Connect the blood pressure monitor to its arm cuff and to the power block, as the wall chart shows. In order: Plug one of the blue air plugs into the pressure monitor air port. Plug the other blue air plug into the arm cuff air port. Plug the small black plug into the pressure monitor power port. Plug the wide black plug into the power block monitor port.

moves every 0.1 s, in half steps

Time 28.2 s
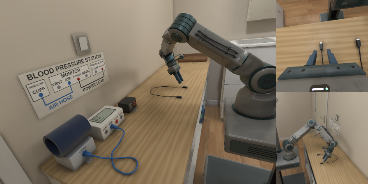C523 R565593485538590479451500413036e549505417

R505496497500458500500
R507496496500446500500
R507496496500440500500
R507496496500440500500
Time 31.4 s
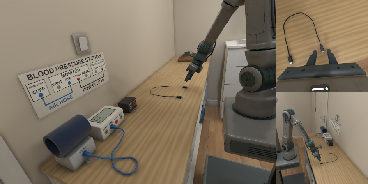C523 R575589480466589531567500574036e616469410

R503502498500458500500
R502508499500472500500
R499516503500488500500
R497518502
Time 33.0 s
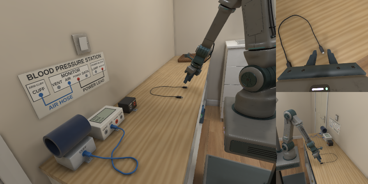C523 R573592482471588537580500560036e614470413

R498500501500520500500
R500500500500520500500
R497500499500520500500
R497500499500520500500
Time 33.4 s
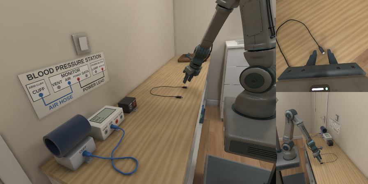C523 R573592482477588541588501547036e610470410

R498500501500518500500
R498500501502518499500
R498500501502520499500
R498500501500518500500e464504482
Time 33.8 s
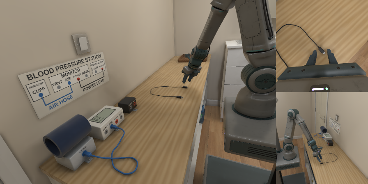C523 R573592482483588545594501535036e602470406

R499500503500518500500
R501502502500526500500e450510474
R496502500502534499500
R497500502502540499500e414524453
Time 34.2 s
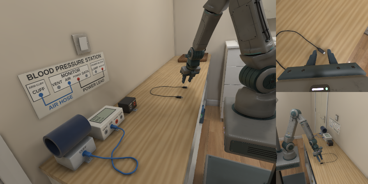C523 R573592482491588547598500518036e591472400

R498498504502548499500
R499500503502556499500
R495500503502560499500
R496500505502560499500
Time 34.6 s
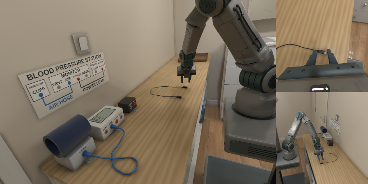C523 R572591483510587548598500479036e567484387

R499500505503560498500
R498500504503560498500
R497500502502560499500
R498500504502562499500
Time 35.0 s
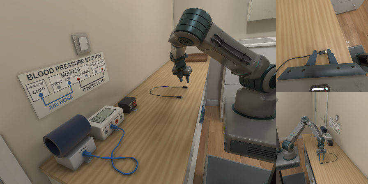C523 R570591483531586541579501439036e546506379

R497500506501562497500
R496498505501560497500
R496498505501560497500
R496498505502560496500
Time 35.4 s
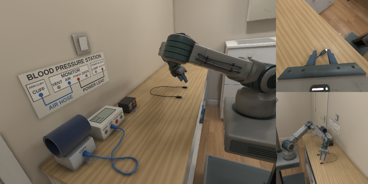C523 R569591484549585521539500408036e535522385

R496498505502560496500
R496498505501560497500
R494498506501560497500
R491498505500560496500
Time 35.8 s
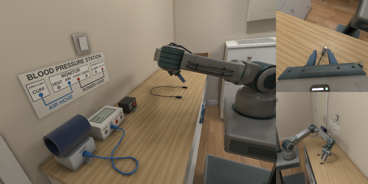C523 R568590485555583498495501400036e531532397

R490498506500560496500
R489498509498558497500
R487498510497550495500
R487500510497540495500e506526557
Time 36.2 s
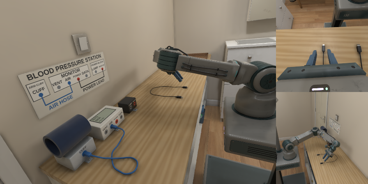C523 R565590487553581475457500410036e532537413

R491508505498526497500
R502516499
R507516496500502500500
R505512497
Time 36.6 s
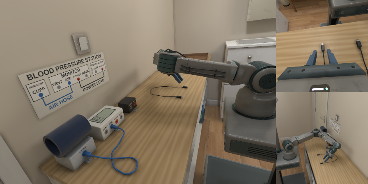C523 R565592487551580470449500414036e532540417

R503508498
hold
hold
hold
R506510494506498510500
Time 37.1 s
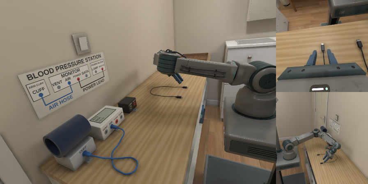C523 R566593487551580470449500414036e532541417

R510520489511498519500
R510522485513498522500
R507524489512496521500
R510526489508496514500
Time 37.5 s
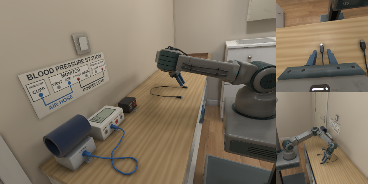C523 R567597484541588477451500413036e531536411

R511526491
R509522495
R505514497
R503508498
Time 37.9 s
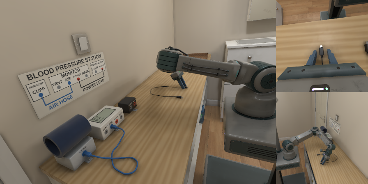C523 R569603483537591480452500412036e531537410

hold
hold
R502506499500502500464
hold
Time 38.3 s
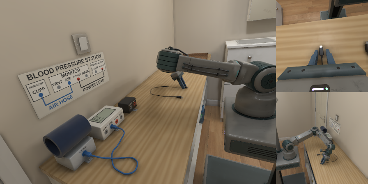C523 R569603483537591480452501412027e531537409

hold
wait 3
R499488505500494500500
R494468513500486500500e502490496
R482452520500468500500
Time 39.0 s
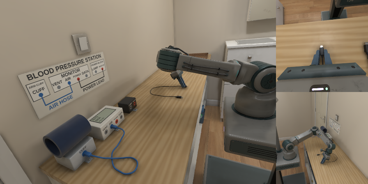C523 R569600484538591482456500410014e531535409

R472446523500452500500
R464446521500444500500
R461450516500442500500
R457454509500442500500e509468455
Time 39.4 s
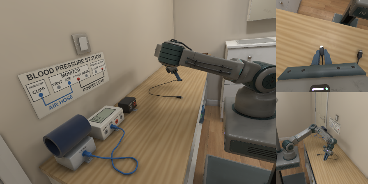C523 R562588488542591497493500400014e533528402

R453456500500442500500e509470448
R452462489500442500500e511468440
R450468478500444500500
R451476471500444500500
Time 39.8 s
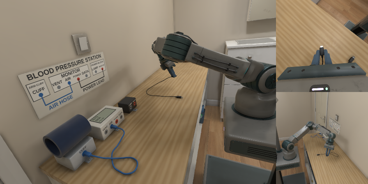C523 R551580486539591515536500407014e535521390

R451480464500444500500
R452484458498442501500
R453488456498442501500e533464430
R456492452500444500500
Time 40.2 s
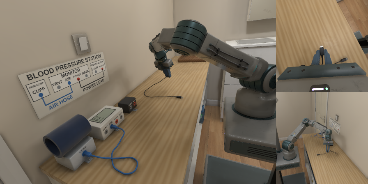C523 R541576478529591530572500430014e542512375

R456494449500444500500
R457496446498444501500
R456500445498444501500
R457502442500442500500
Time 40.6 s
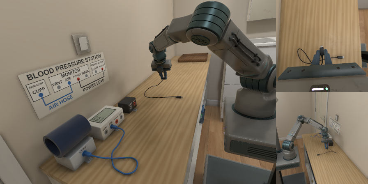C523 R531575466514591539594500466014e552504362

R457504439500442500500
R457506435498444501500e558460468
R456508433498444501500
R454510430500442500500
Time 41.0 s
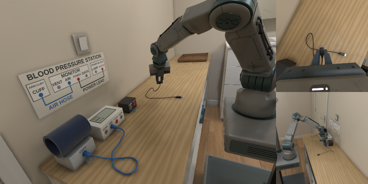C523 R522577452497591542600500508014e565495356

R452512426500442500500
R448514419498444501500
R444516412498444501500
R443520406498444501500
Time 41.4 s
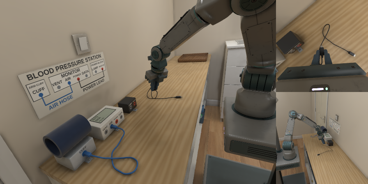C523 R511580435480591537587500549014e576487356

R440524401498446501500e520486507
R437526400500452500500e506498499
R435530401500458500500e494504497
R434530404498466501500e483512491
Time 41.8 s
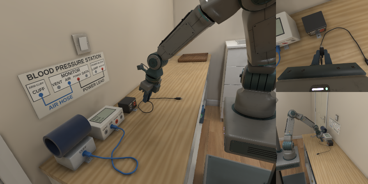C523 R497586414468591527564499577014e578486356

R434532407498472501500
R430534409498478501500
R429536414498482501500
R437532432498488501500
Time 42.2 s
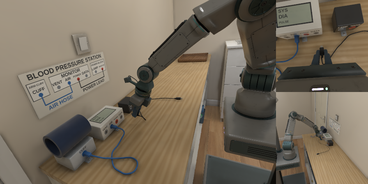C523 R482593394464591521550500587014e571492351

R448526454498492501500
R463516476
R473510493
R480504502
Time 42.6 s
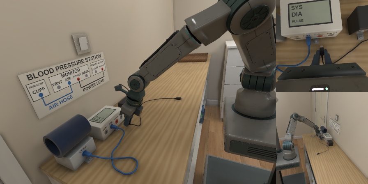C523 R473597387463591519546501589014e565498349

R485500506
R491500508
R491498505
hold
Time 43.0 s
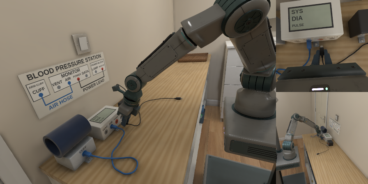C523 R471597388463591519546501589014e563499350

R498500501
hold
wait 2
R498498501
R497498502
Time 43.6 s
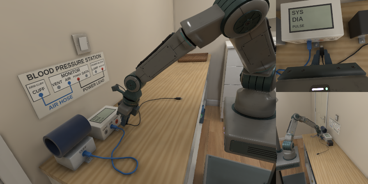C523 R470597388463591519546501589014e563500350

R493498504502500499500
R493498504
R493498504
R491498505
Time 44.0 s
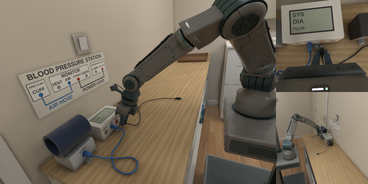C523 R469597389463591519546500589014e562500350

R491498505
R491500505
R491500505e495508499
R489500504e495508499
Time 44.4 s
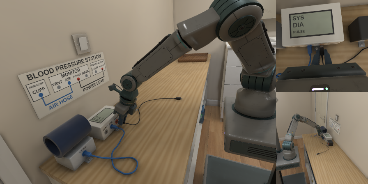C523 R467597390463591519546500589014e560502350

R489498504501498502500e494506501
R490498506
R486498508
R482498508
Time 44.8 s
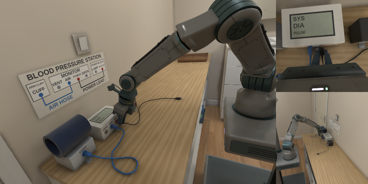C523 R466597390464591519546499589014e560503351

R477498511
R498502501500500500500
R498500501500500504500
hold
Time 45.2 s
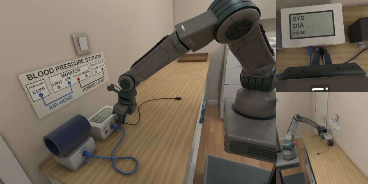C523 R466597390465592519546500589014e560502351

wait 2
R497500502
R497498502
R500498500502500503500
R505498497
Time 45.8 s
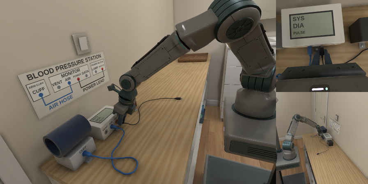C523 R466597390463591519546500589014e560502351

R513498495
R517498493
R514500492
R509500495
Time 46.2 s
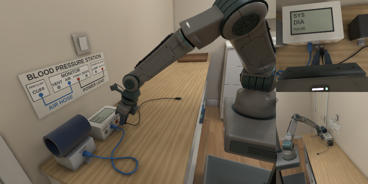C523 R469597389463591519546500589014e563500350

R505500497
hold
hold
hold
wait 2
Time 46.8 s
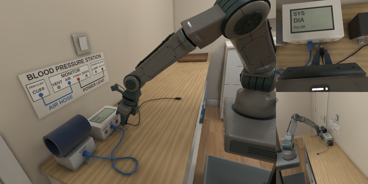C523 R470597388463591519546500589014e563500349

R497500502
R493498504
R490498506
R490500506498502501500
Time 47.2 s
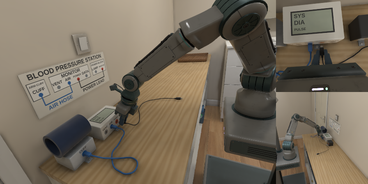C523 R468596389463591519546500589014e562501350

R491502505
R491500505
R490498506
R490500506
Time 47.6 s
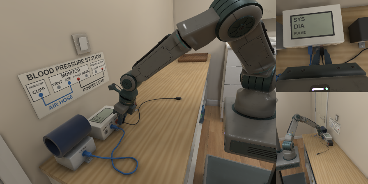C523 R466596390463591519546501589014e561502351

R490502506
R490502506
R486502508
R483502510
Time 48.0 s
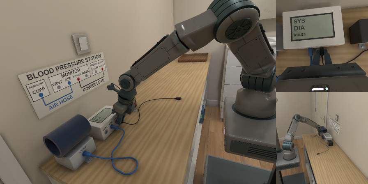C523 R465596391463591519546500589014e559502351

R483502510
R481502511501500502500
R478502513
R498502501501500502500 B500500500
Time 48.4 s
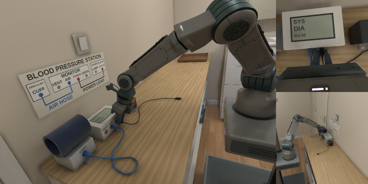C523 R465596391465592518546500589014e558503352

hold
R498502501
hold
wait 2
R501502502501500502500
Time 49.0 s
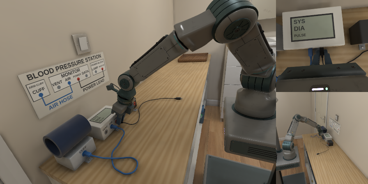C523 R465596391464591519546500589014e559502352

R504502500
hold
hold
R503500501499500498514
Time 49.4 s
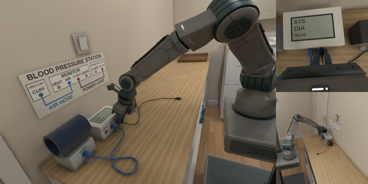C523 R465597391462591519546500589014e560502352

hold
hold
hold
hold
hold
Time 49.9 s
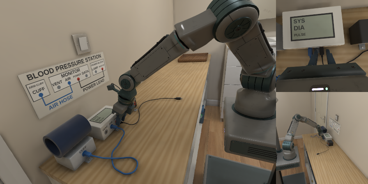C523 R465597391463591519546500589028e560502352

R512484500500506500500
R524468502500514500500
R542462513500532500500
R555468526502550499508
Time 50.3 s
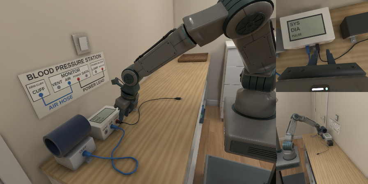C523 R472590393466591525560501580029e564500348

R557476534502556499500
R555484539502558499500e514526452
R553488543502560499500e504534459
R551490540502558499500e498534464
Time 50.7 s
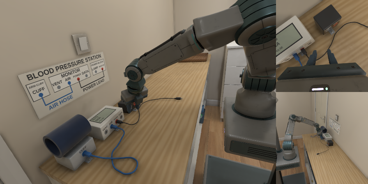C523 R482587400478591536586500552036e568505338

R548492539500558500500
R546494540500558500500
R545496538502558499500
R545496538502558499500
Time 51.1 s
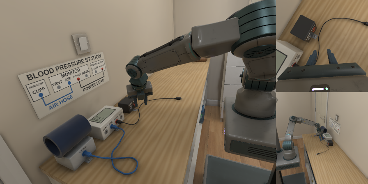C523 R494585409497591542600500506036e565511334

R544496539502558499500
R544496539502558499500
R543498538500558500500e468530509
R543498538500558500500
